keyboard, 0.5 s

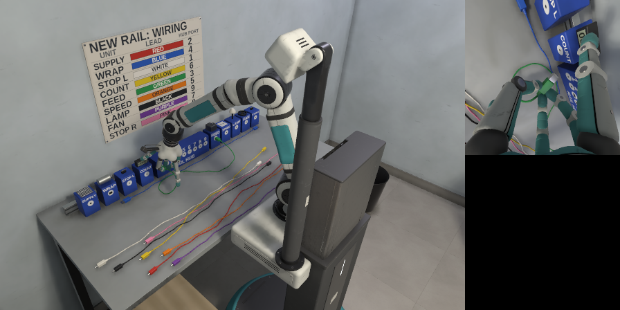R -271 858 1146, -27 95 18, 52 -2 86, 11, tips 0 -14 146, 95 -31 143, 8 11 146, -8 11 146, -91 -30 145. Base. Camera 969, 0 57 82, 100 -1 0

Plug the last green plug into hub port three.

> d51 f33 w67 e21 j8 x11
